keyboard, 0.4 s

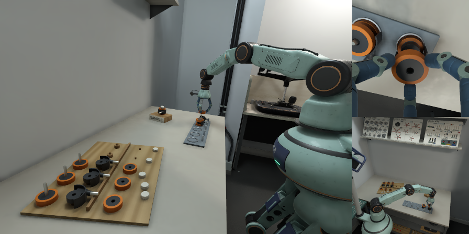R 216 294 1201, 0 100 -1, 45 1 89, 44, tips 0 -31 146, 26 14 146, -27 15 146. Base. Camera 391, 2 29 96, 100 -9 0

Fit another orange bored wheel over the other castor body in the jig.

> f23 w1 x14
